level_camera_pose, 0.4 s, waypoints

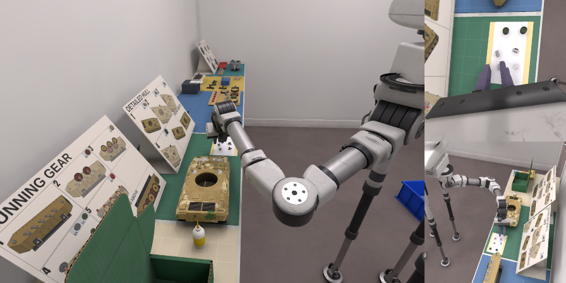R 8 477 825, -10 82 56, 99 1 16, 21. Camera 528, -2 50 86, 100 4 0
R502619456490582556599501516021

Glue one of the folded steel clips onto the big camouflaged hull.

R502621459492583556599501513021
